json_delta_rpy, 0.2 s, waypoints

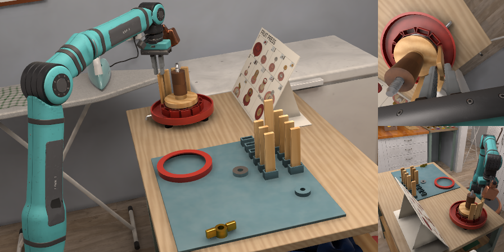R 500 574 188, 0 0 -100, -91 41 0, 15. Base. Camera 486 -1265 820, 5 90 -43, 99 -11 -11

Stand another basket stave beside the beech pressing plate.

{"arm": {"position": {"x": 14.0, "y": -22.5, "z": 25.1}, "rotation": {"roll": 0.5, "pitch": -0.3, "yaw": -2.5}}, "base": {"forward": 0.0, "left": -0.1, "turn_left": 0.0}}
